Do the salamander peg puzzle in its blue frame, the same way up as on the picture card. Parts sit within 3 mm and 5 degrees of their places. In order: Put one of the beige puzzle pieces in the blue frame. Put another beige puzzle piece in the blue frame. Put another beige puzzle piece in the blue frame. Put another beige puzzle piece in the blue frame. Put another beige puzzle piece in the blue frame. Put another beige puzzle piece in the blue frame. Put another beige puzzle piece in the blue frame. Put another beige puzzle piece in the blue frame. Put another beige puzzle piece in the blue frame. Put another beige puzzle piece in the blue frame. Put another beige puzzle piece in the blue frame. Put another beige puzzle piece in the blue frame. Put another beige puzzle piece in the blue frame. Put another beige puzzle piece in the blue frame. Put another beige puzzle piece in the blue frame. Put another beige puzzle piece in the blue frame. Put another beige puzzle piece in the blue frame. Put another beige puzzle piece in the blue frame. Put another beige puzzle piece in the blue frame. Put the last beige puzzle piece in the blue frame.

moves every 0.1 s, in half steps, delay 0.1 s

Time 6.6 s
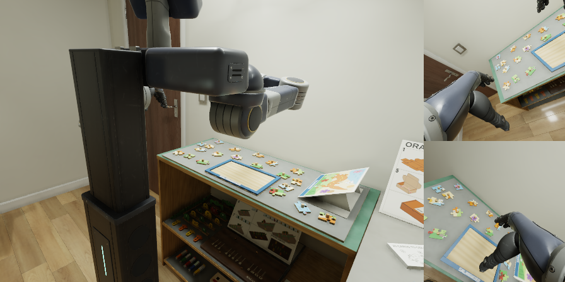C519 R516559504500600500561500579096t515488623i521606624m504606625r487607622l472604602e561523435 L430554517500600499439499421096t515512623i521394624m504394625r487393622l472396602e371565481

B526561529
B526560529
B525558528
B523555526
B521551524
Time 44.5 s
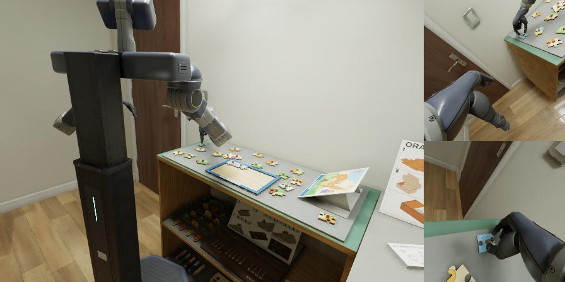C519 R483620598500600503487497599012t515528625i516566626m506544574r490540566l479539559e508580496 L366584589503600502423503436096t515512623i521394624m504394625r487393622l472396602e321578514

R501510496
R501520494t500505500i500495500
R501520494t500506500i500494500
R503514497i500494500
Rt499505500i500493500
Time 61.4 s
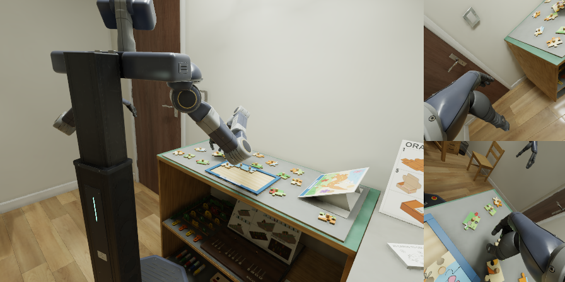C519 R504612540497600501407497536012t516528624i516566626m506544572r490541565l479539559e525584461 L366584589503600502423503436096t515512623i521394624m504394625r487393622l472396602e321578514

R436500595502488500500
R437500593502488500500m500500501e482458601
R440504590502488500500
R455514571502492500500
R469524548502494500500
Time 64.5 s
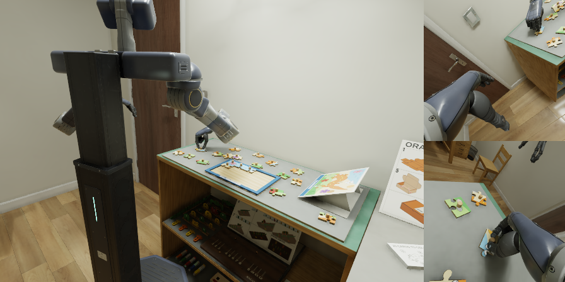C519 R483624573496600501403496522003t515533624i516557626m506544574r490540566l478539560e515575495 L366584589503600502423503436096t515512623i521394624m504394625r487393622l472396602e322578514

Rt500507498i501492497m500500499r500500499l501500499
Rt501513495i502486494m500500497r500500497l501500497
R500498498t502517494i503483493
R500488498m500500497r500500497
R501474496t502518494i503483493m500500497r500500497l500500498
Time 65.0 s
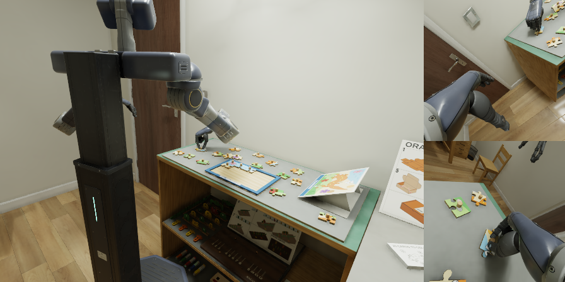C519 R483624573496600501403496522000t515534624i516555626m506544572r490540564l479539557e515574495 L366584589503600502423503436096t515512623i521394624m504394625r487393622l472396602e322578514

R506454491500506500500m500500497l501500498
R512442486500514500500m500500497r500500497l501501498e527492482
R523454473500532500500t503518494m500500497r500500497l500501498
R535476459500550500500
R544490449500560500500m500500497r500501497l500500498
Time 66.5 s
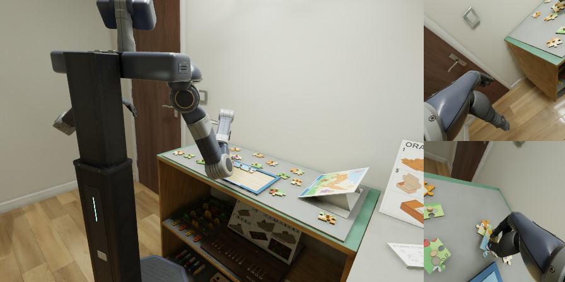C519 R512612543500600504507496600001t515534624i516555626m506545563r490543556l478541551e504599448 L366584589503600502423503436096t515512623i521394624m504394625r487393622l472396602e321578514

R547502446498568500500e443520489
R549502446498568500500e452514494
R548502448498568500500e463510501
R548502448498568500500e476506504
R548502448498568500500e493502504
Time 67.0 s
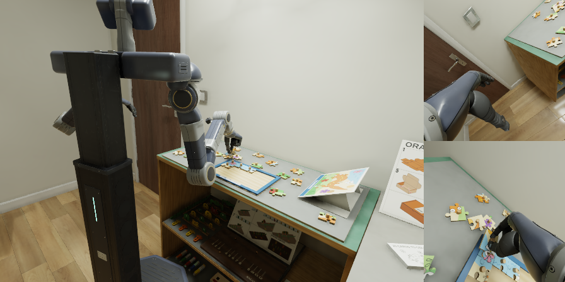C519 R526612529502600504567496574001t515534624i516555626m506545563r490543556l478541551e488605445 L366584589503600502423503436096t515512623i521394624m504394625r487393622l472396602e321578514

R549502446496568499500e509498506
R549504446496568499500e523496508
R550504449498568500500
R550502449500568500500
R548500448500568502500
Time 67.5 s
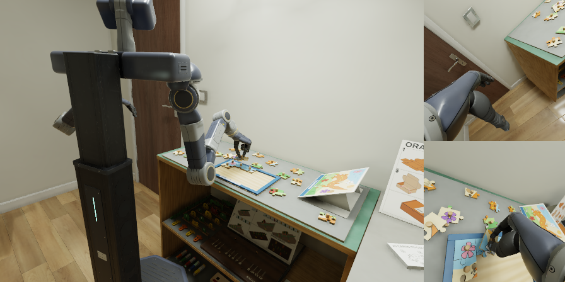C519 R538612516504600501597496525001t515534624i516555626m506545563r490543556l478541551e490604447 L366584589503600502423503436096t515512623i521394624m504394625r487393622l472396602e321578514

R548500448498568501500
R548500450498566500500
R545500454500560500500
R537498462500550500500e525490523
R531498469500542500500t504518494e496498538
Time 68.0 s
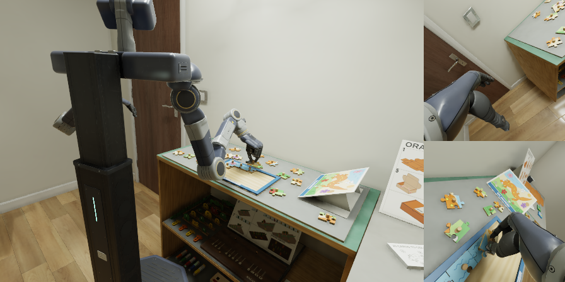C519 R553612502504600499590496457001t515534624i516555626m506545563r490543556l478541551e500601451 L366584589503600502423503436096t515512623i521394624m504394625r487393622l472396602e321578514

R523504475498532500500e479504540
R514510479498524500500e482504529
R510516486500514500500e491502512
R506520493500506500500e491502502
R503516497
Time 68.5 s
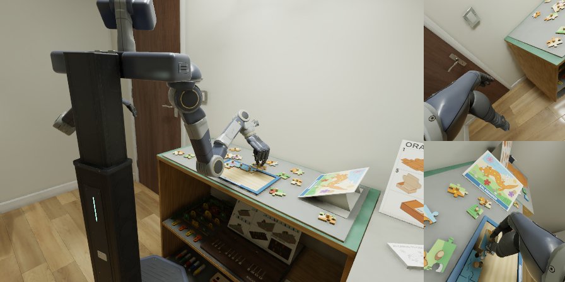C519 R558614496503600498574496433001t515534624i516555626m506545563r490543556l478541551e497602459 L366584589503600502423503436096t515512623i521394624m504394625r487393622l472396602e321578514

R500508498
R500504498
hold
hold
hold
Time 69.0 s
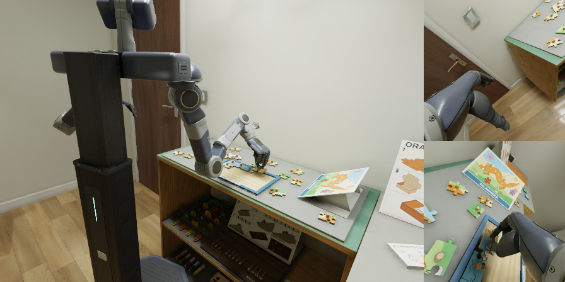C519 R559617495503600497574496433001t515534624i516555626m506545563r490543556l478541551e496602458 L366584589503600502423503436096t515512623i521394624m504394625r487393622l472396602e321578514

hold
hold
hold
hold
R499500498
hold
R498500500
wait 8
R500506498500502500500
R500512500501504502500
R500514500
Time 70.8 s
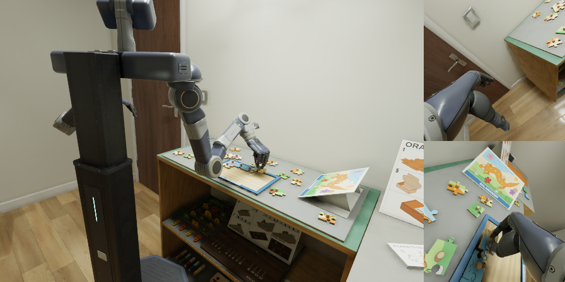C519 R558617496503600497574496432001t515534624i516555626m506545563r490543556l478541551e496602458 L366584589503600502423503436096t515512623i521394624m504394625r487393622l472396602e321578514

R500512498
R499510498
R500508498
R500508498
R499508498
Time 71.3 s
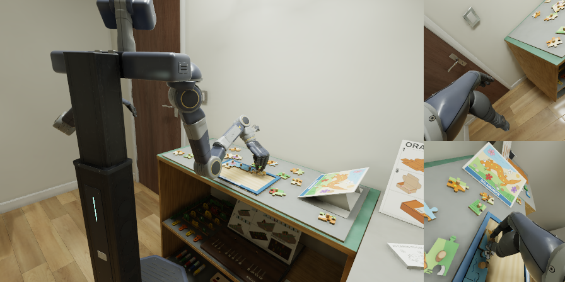C519 R558621496502600498573497432001t515534624i516555626m506545563r490543556l478541551e495602458 L366584589503600502423503436096t515512623i521394624m504394625r487393622l472396602e321578514

R499510498
R500510500
R500506500500502500500
hold
R500500498
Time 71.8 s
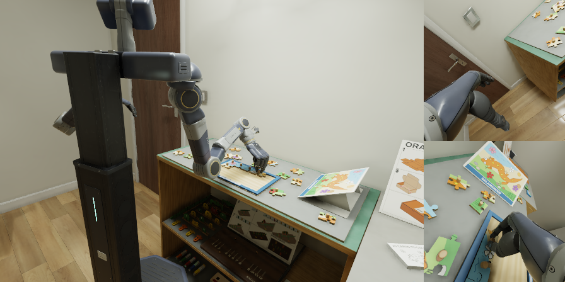C519 R558623496502600497572497431001t515535624i516555626m506545563r490543556l478541551e494603458 L366584589503600502423503436096t515512623i521394624m504394625r487393622l472396602e321578514

hold
Rt502513496i502487495
Rt501504499i501496499
R500498498t500499500i500501500
R500496498t500498500i500502500
R500494498t500497500i499503500
R500490498t500496500i499504500
R500480498t500494500i499509500m500498503r500498504l500499502
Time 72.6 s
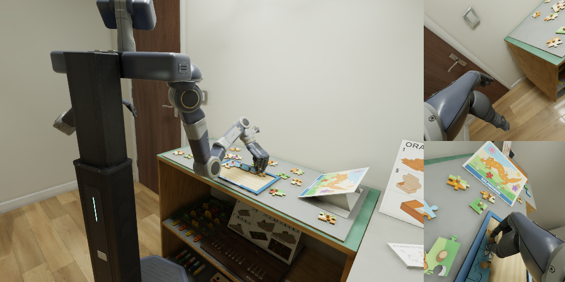C519 R558622496502600497572497431004t515532624i516557626m506545563r490543556l478541551e494603458 L366584589503600502423503436096t515512623i521394624m504394625r487393622l472396602e321578514

R505464505500496500500t500497500m500499503r500499504l500498505
R513454516500490500500i499505500m500499508r500498507l500499504
R527462538500476500500m500500505
R544478561500462500500r500500504l500500502
R559490577500452500500m500500502r500500502
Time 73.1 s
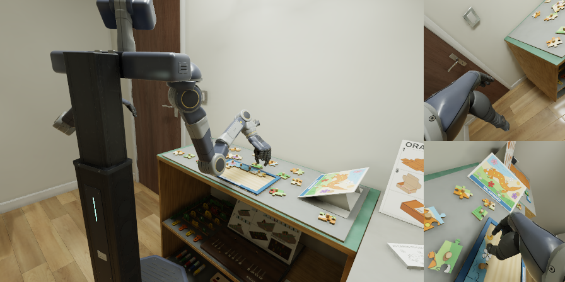C519 R561614501502600498578497438012t515528624i515566626m507543569r490541562l478540556e500600462 L366584588503600502423503436096t515512623i521394624m504394625r487393622l472396602e321578514

R564496587502446499500m500500502r500500502e547474518
R566500589502446499500r500500502l501500502
R563504584502448499500m500500502r500500502
R549514568502458499500m500500502
R532522545502472499500l500499501
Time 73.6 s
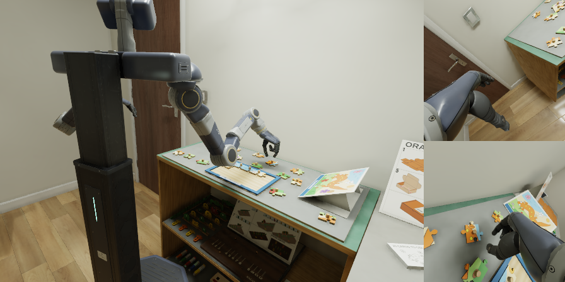C519 R579613524503600499598497482012t515528624i515566626m507543572r490541566l479540558e512593468 L366584589503600502423503436096t515512623i521394624m504394625r487393622l472396602e321578514

R515526522502484499500m499500502
R505526505
R500520498
R500510498
hold
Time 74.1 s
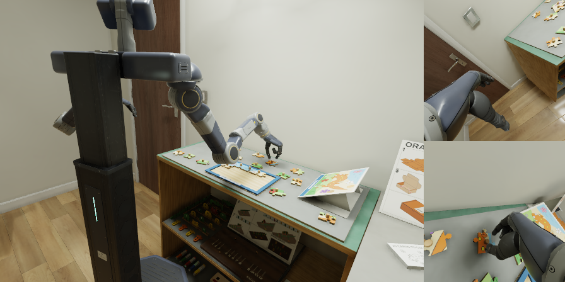C519 R583619531503600500600497495012t515528624i515566626m506543574r490541566l478539559e513592469 L366584588503600502423503436096t515512623i521394624m504394625r487393622l472396602e321578514

hold
hold
R498512500
R498524500t500504500i501494500
R498522500t500505500i501493500
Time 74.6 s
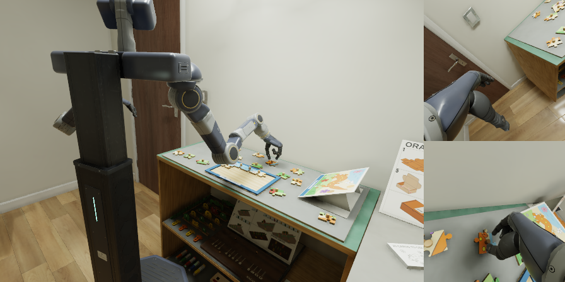C519 R583620531504600500600496495012t515528624i515566626m506543574r490541566l478539559e513592468 L366584589503600502423503436096t515512623i521394624m504394625r487393622l472396602e321578514

R498514500i501493499
Rt500504500i501493499
Rt500504500i501494500
Rt500504500
Rt500504499i500497499
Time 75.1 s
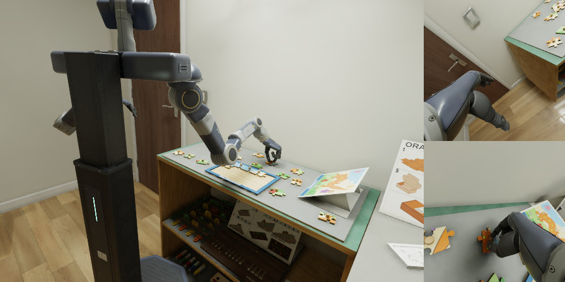C519 R583624531504600500600496495002t515533625i516557626m506543574r490541566l478539559e512593468 L366584589503600502423503436096t515512623i521394624m504394625r487393622l472396602e321578514

Rt501510496i501491495m500500497r500500497l501501498
Rt502516494i503485493
R500498498t502516494i503484493m501500497l501501497
R500488498t502516495m501500497r500500497
R499474498m500500497l500500498
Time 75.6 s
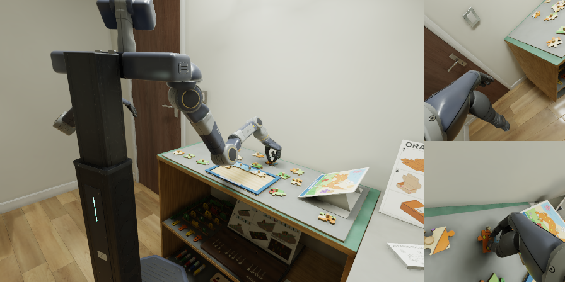C519 R583624531504600500600496495000t515535624i518556625m506543572r490541564l479540557e512593468 L366584589503600502423503436096t515512623i521394624m504394625r487393622l472396602e321578514

R493454494500494500500m500500497r500500497l500500498
R485442492500484500500m500500497r500500497l500500498
R471456484500468500500e495510470
R455476476500452500500m500500497r500501497l500501498
R445490472500442500500
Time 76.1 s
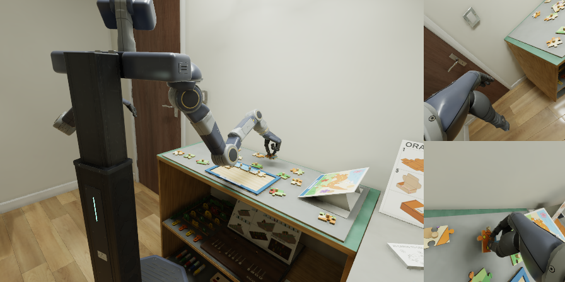C519 R579613530504600501600496508000t515535624i517556625m507543567r490541560l479540554e512593465 L366584589503600502423503436096t515512623i521394624m504394625r487393622l472396602e321578514

R443498471500440500500m500500497r500501498l500501498
R443500471500440500500
R445500473500440502500m500501498r499501498l500501498
R447500474500440502500
R445500472500438500500
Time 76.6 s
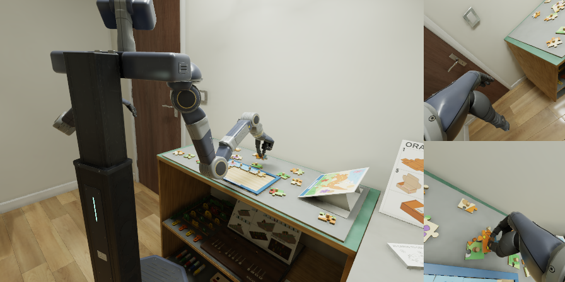C519 R564612523503600502580496560000t515535624i517556625m507544564r490542557l478541552e500601453 L366584588503600502423503436096t515512623i521394624m504394625r487393622l472396602e321578514

R443500471500438500500
R441500471500436500500
R440500468500434502500
R440500468500432502500
R438502468500430502500e502500486
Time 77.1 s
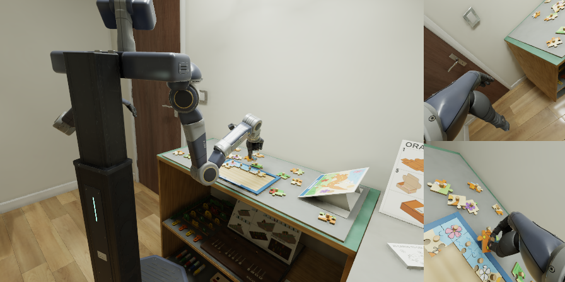C519 R549612516502600504537495593000t515535624i517556625m507545563r490542556l478542551e491604448 L366584589503600502423503436096t515512623i521394624m504394625r487393622l472396602e321578514

R438502468498432501500e505498487
R445506472498440501500e504498493
R455510476500450502500e501500496
R471518484500468502500
R485522492498484501500
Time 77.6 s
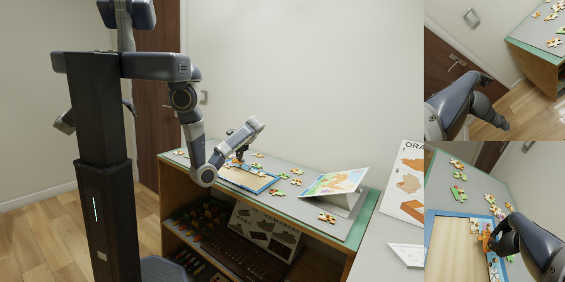C519 R532613508500600505473495596000t515535624i517556625m507545563r490542556l478542551e490604445 L366584589503600502423503436096t515512623i521394624m504394625r487393622l472396602e321578514

R495518495
R501510496
R500504498
hold
hold
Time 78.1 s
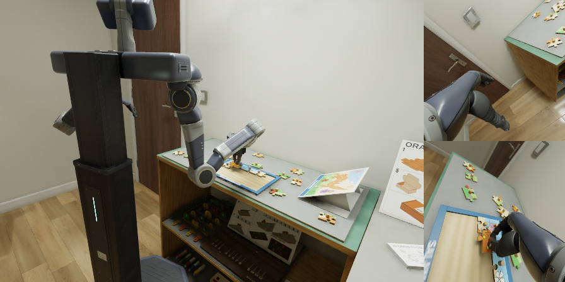C519 R530617507499600504467496594000t515535624i517556625m507545563r490542556l478542551e489604445 L366584589503600502423503436096t515512623i521394624m504394625r487393622l472396602e321578514

hold
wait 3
R499506496499502498500
R497512495497504497500
R499514496t503516495r500501500
R501512496
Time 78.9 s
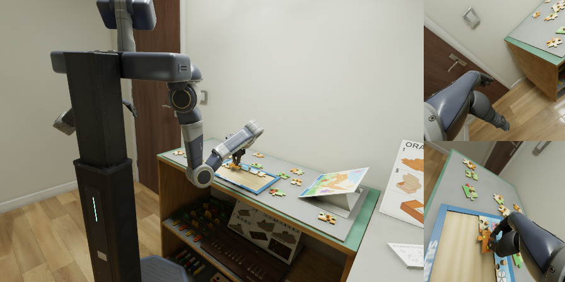C519 R530619507500600502468498595000t515535624i517556625m507545563r490542556l478542551e487605445 L366584589503600502423503436096t515512623i521394624m504394625r487393622l472396602e321578514

R500510498
R500508498
R500506498
R500508498
R500510498
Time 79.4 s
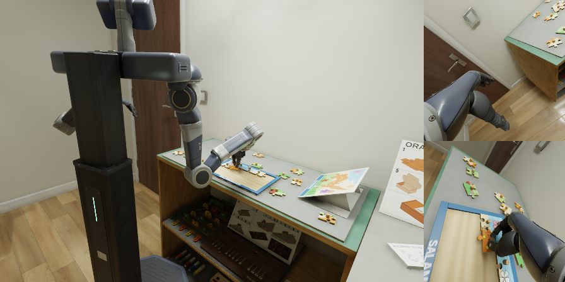C519 R530622507500600502468498595000t516535624i517556625m507545563r490543556l478542551e485605446 L366584589503600502423503436096t515512623i521394624m504394625r487393622l472396602e321578514

R500508498
R500504498
hold
hold
R501500496500496500500
R501500496500492500500t502512496i501488496
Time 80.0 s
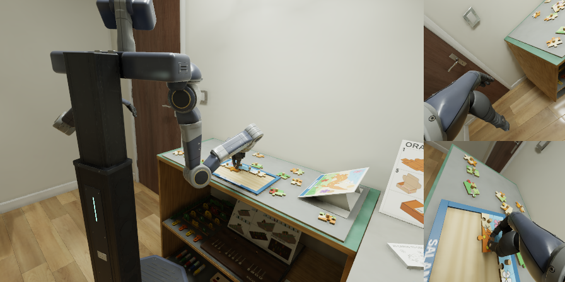C519 R530623507500600502468498595000t516535624i517556625m507545563r490543556l478542551e485605446 L366584589503600502423503436096t515512623i521394624m504394625r487393622l472396602e321578514

Rt500504499i500496499
R500498498t500499500i500501500
R500496498t500498500i501502500
R500496498t500497500i500503500
R500490498t500496500i500504500
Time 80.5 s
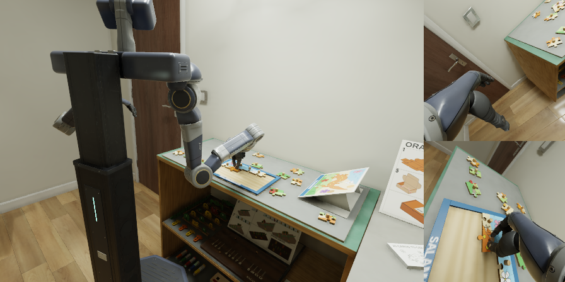C519 R530623507500600502465498594003t516533624i516558625m507544563r490543556l478542551e486605446 L366584589503600502423503436096t515512623i521394624m504394625r487393622l472396602e321578514

R498480500t500495500i499506500m500501503r500498504l500498504
R497464505500498500500m500499504r500499504l500499503
R492454516500496500500m500499508r500498507l501498506
R481462543500488500500l500499502
R469476571502480500500t499500500i499501500r500500504l500500502
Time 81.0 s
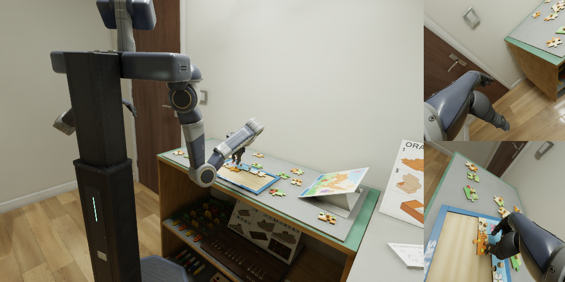C519 R529615509500600502464499593011t516528624i516565625m507544567r490541560l478540554e491604446 L366584588503600502423503436096t515512623i521394624m504394625r487393622l472396602e321578514

R462488591501476502500m500500502r500500502l500500502
R458496601501474502500m500500502r500500502
R455500604502472500500m500500502e559472544
R455500604502472500500m500500502r500500502l501500502
R458500601504474501500
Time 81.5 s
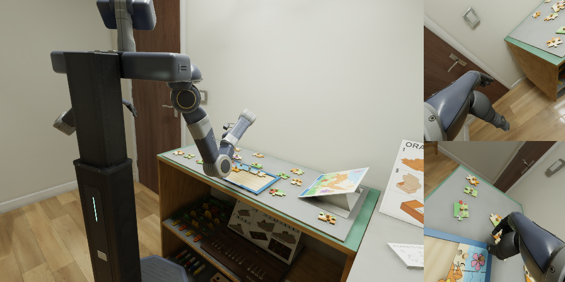C519 R519612534499600501443498582011t515528624i515566626m507543573r490541565l478540558e506598454 L366584589503600502423503436096t515512623i521394624m504394625r487393622l472396602e321578514

R459504597504474501500
R466514576502480500500
R476522552502486500500
R489526526
R499526506l500499500
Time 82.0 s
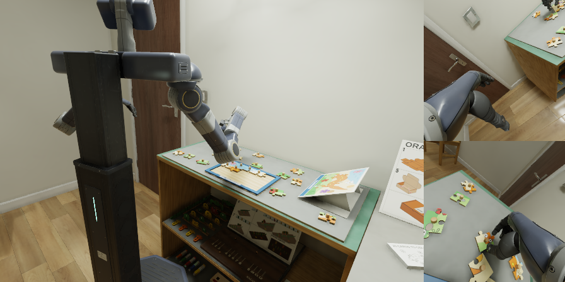C519 R510614556498600501428498569011t515528624i515566626m507543574r490541566l479540559e515590471 L366584589503600502423503436096t515512623i521394624m504394625r487393622l472396602e321578514

R500518498502500500500
R500508498
hold
hold
R501500496
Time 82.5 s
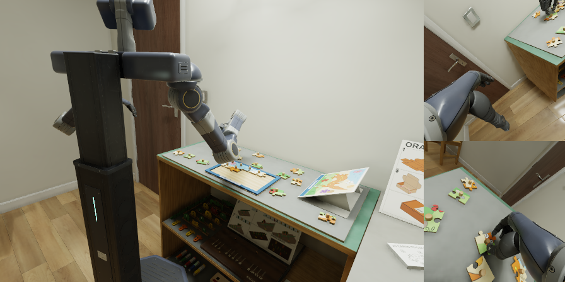C519 R509619558497600502427497568011t515528624i515566626m507543574r490541566l479539559e513591471 L366584589503600502423503436096t515512623i521394624m504394625r487393622l472396602e321578514

hold
hold
hold
R500510498
R501522496t500504500i500495500
R501522496t500505500
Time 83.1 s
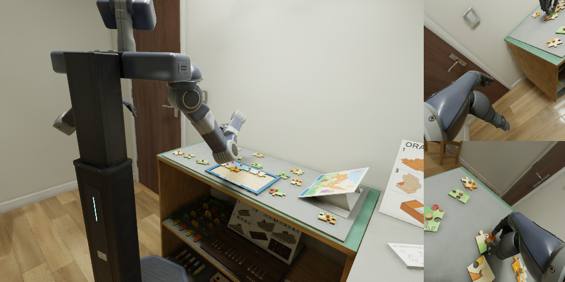C519 R509620558497600502427496568011t515528624i515566626m507543574r490541566l479539559e513591470 L366584589503600502423503436096t515512623i521394624m504394625r487393622l472396602e321578514

R501514496i500494500
R500506498t500504500i501494500
R500502498t500504500i501494500
Rt500504500i501494500
Rt500502499i500496499
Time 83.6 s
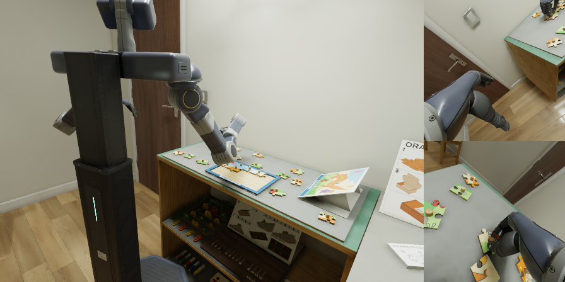C519 R509624558497600502427496568002t515534625i516558626m507543574r490541566l479539559e512592470 L366584589503600502423503436096t515512623i521394624m504394625r487393622l472396602e321578514

Rt501508497i501490496m500500499r500500498l500501499
Rt502515494i503485493m500500497r500500497l501500497
R500498498t502518494i503484493
R500488498m500500497r500500497l501501497
R499474496m500500497r500500497l501501497
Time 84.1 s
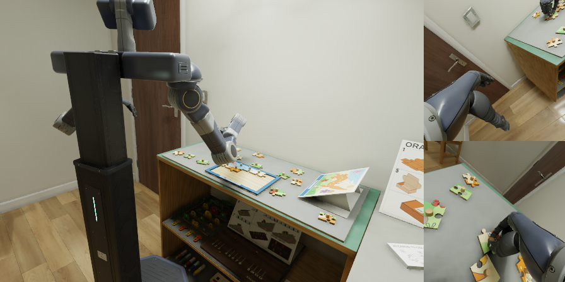C519 R509624558497600502427497568000t515535624i517556625m507543572r490541564l479539557e512592470 L366584589503600502423503436096t515512623i521394624m504394625r487393622l472396602e321578514

R500454492500506500500m500500497
R502444486500516500500m500500497r500500497l500500498
R503456472500534500500
R504476460500550500500m500500497r500501497l500500498e467532450
R504490452500562500500e449540441
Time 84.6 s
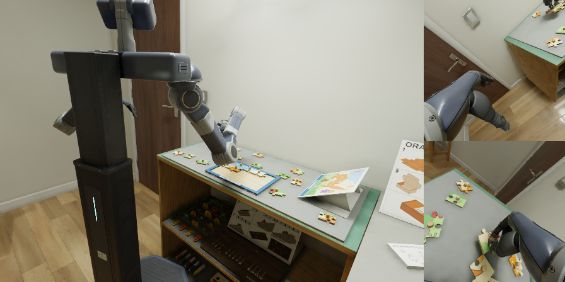C519 R509613555498600503437497577000t515535624i516556625m507544568r490540560l479540554e511593467 L366584589503600502423503436096t515512623i521394624m504394625r487393622l472396602e321578514

R503498447500566500500
R503500447500568500500m500501497r500501498l500501499
R503500447500570500500
R503500447500568500500
R505500448500568500500r499501499l500501499
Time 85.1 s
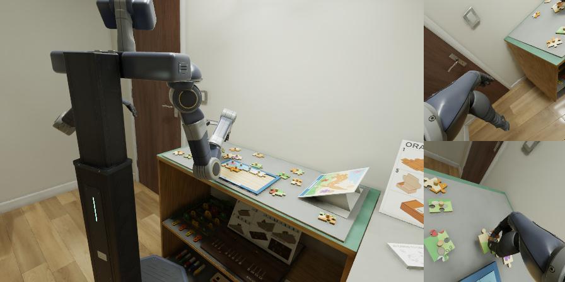C519 R510612541500600504495496600000t515535624i516556625m507544564r490542557l479541552e491604453 L366584588503600502423503436096t515512623i521394624m504394625r487393622l472396602e321578514

R505500448498568500500
R505500448498568500500
R505502448498568500500
R503502447498568500500
R503502447498570500500
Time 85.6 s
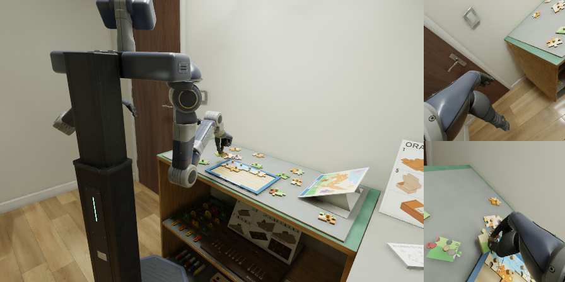C519 R512612527502600504557496582000t515535624i516556625m507545563r490543556l478542551e469606446 L366584589503600502423503436096t515512623i521394624m504394625r487393622l472396602e321578514

R503502447498570500500
R505502448498568500500
R505502450498566500500
R504506453498560500500
R504510460498552500500
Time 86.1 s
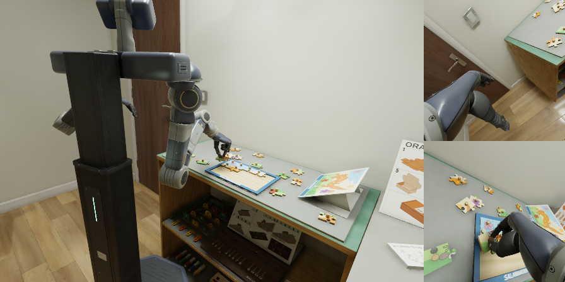C519 R513612513504600502595496530000t515535624i516556625m507545563r490543556l478542551e463605442 L366584589503600502423503436096t515512623i521394624m504394625r487393622l472396602e321578514

R503516474498534501500
R501520488498514501500e486498498
R501516494498504500500e480498497
R500510498
R500506498
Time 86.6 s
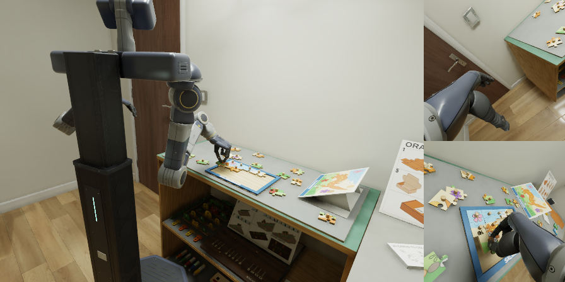C519 R513616507504600500600496502000t515535624i516556625m507545563r490543556l478542551e461605442 L366584589503600502423503436096t515512623i521394624m504394625r487393622l472396602e322578514

Rt503517494
hold
hold
hold
hold
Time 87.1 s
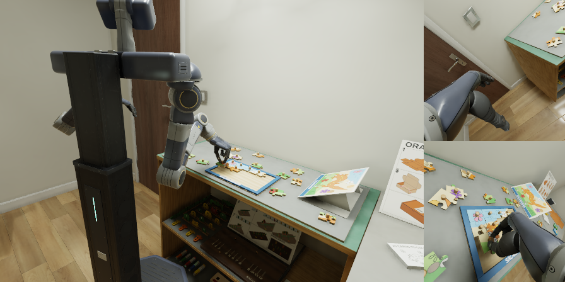C519 R513617507504600500600496503000t515535624i516556625m507545563r490543556l478542551e460605441 L366584589503600502423503436096t515512623i521394624m504394625r487393622l472396602e321578514

hold
R502512500500504502500
R502524500499506504500
R502522499
R500512498
R500506498
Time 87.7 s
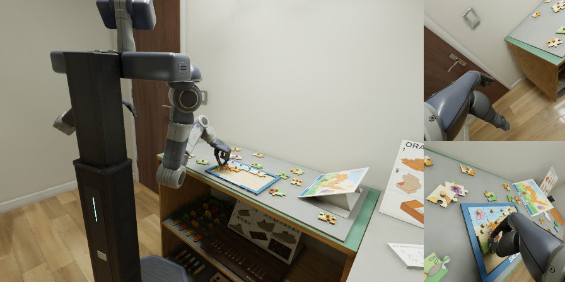C519 R513621507502600499600498500000t515535624i516556625m507545563r490543556l478542551e460605442 L366584589503600502423503436096t515512623i521394624m504394625r487393622l472396602e321578514

R500508498
R500510498500502500500
R500510498
hold
hold
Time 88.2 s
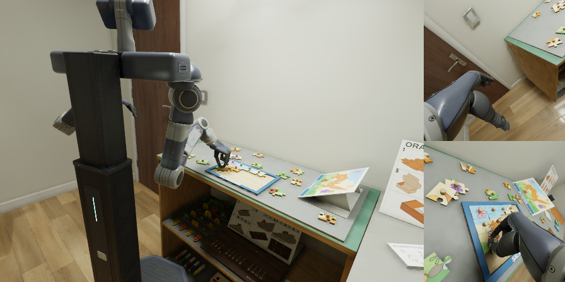C519 R513623507503600499600497499000t515535624i516556625m507545563r490543556l478542551e459604441 L366584589503600502423503436096t515512623i521394624m504394625r487393622l472396602e321578514

R501500496t502513496i502488496
R501498496t501504499i501496499
Rt500499500i500501500
R500496498t500498500i500502500
R500488498t500497500i499503500
R502478500t500496500i499504500
R504462507500496500500t500494500i499506500m500501503r500499502l500499504
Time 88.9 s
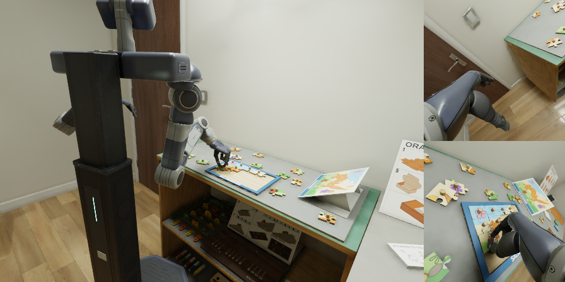C519 R513622507503600499600497499004t515533624i516559626m507545563r490543556l478542551e459605441 L366584589503600502423503436096t515512623i521394624m504394625r487393622l472396602e321578514

R509454521500492500500t500496500m500499504r500498506l500499503
R520464553500482500500t500498500m499499508r500499504l501498506
R530480584500472500500i500502500l500500503
R536492602500464500500m499501504r500500502l500500503
R538496611502462500500m500500502l500500502
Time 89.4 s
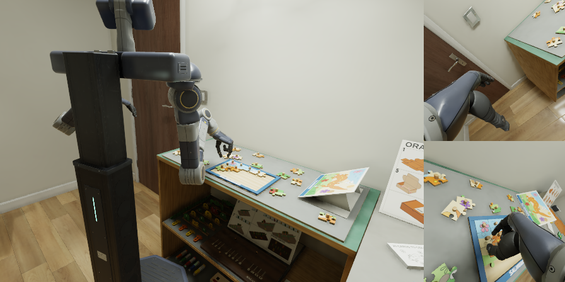C519 R517613519504600499599497512011t515528624i515565626m506543570r490541561l478540556e483606451 L366584589503600502423503436096t515512623i521394624m504394625r487393622l472396602e321578514

R539498613502462500500m500500502
R539498613502460500500m500499503r500500502e575464554
R539500613504460501500m500500502r500500502l501500501e567460554
R539500615504460501500e554458555
R539500613504462501500r500500502e545454557
